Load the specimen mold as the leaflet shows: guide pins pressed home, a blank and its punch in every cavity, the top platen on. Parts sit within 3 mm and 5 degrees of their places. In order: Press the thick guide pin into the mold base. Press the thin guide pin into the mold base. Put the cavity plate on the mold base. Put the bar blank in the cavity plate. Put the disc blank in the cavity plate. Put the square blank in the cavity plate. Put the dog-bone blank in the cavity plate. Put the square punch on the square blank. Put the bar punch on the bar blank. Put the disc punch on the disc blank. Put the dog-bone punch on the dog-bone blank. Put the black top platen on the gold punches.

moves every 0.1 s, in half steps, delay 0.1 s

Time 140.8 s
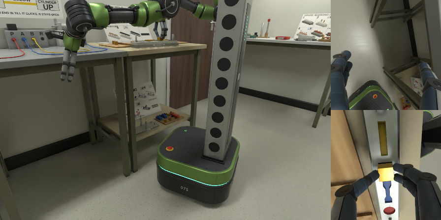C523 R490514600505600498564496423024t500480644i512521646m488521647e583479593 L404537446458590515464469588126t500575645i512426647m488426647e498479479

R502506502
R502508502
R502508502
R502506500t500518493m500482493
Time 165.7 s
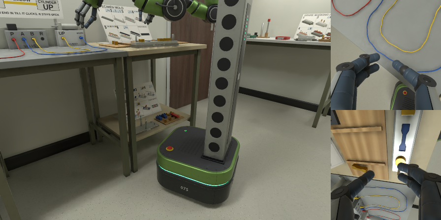C523 R467489590464593506563529428045t500469646i512530647m488531647e572481594 L407498501452588499527515595024t500521645i512480646m488480646e508481493

R544492632499558516500 L511518636502536498500
R544496632495558505500 L511520636502536498500
R545498634492554499500 L511520636501534496500
R545502634487552498500 L513518636499532496500
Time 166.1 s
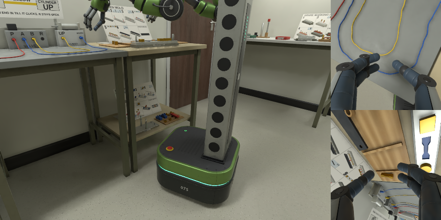C523 R474486614456587520530535411045t500469646i512530647m488531647e583479592 L409502527454588509548515587024t500521645i512480646m488480646e505481495

R544510630489544504500 L513518638499530492500
R542522620490538510500 L513518638496530491500
R535538591494528511500 L511516638494528487500
R523546559497518509500 L511516638491526485500
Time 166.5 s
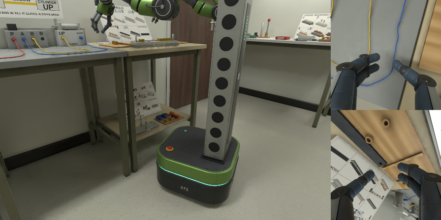C523 R480488633459588524509530405045t500469646i512530647m488531647e582479588 L411505547459590515561515578024t500521645i512480646m488480646e500480498

R513538528 L511516638489526482500
R506522511500504502500 L511516638486526478500
L511516638481526475500
L511516640481524471500
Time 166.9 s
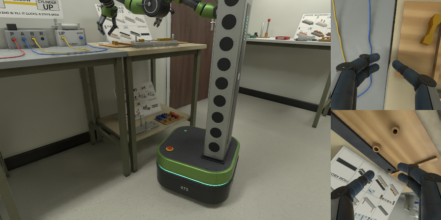C523 R483494640458587526500529404045t500469646i512530647m488531647e585478585 L412508570471595514573513567024t500521645i512480646m488480646e487476509

L513516636478526469500
L513516628478526469500
L510516602483524473500
L509514570486520480500
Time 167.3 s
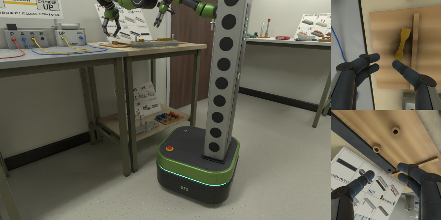C523 R483494641458587526500529404045t500469646i512530647m488531647e585478585 L414511593488599504584507554024t500521645i512480646m488480646e472465527

L506510535494512487500
hold
L502500502500502498500
hold
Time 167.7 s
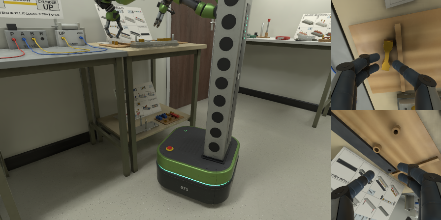C523 R483494641458587526500529404045t500469646i512530647m488531647e585478585 L415513602498600499588502547024t500521645i512480646m488480646e465455537

hold
hold
R502498500
hold
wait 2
